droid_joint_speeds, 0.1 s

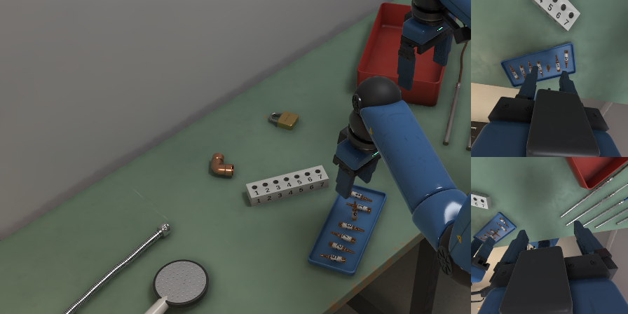R joints -2 20 92 0 -112 2, 545 -197 1012, 0 0 -100, 0 -100 0, 94. L joints -24 8 91 -4 -90 24, 491 50 922, 18 0 -98, 0 -100 0, 45. Torso joints 816. Camera -166 815 1965, 57 -44 -69, -65 -75 -7

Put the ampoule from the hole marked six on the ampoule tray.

[0.00, 0.00, 0.00, 0.00, 0.00, 0.00, 0.00, 0.00, 0.04, 0.28, 0.00, -0.32, -0.03, 0.52, 0.000]
